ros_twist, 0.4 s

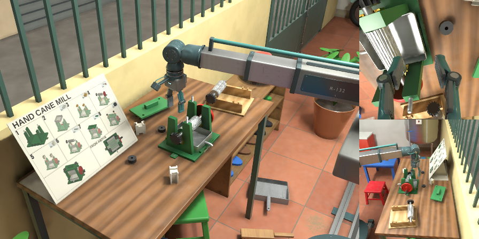R 757 189 147, -1 0 -100, 97 -23 -1, 49. Camera 77 1194 883, 46 -70 -55, -84 -55 0

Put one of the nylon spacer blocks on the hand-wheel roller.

twist: {linear: {x: 0.189, y: 0.067, z: -0.083}, angular: {x: 0.00, y: -0.01, z: -0.66}}
gripper: {position: 0.046}
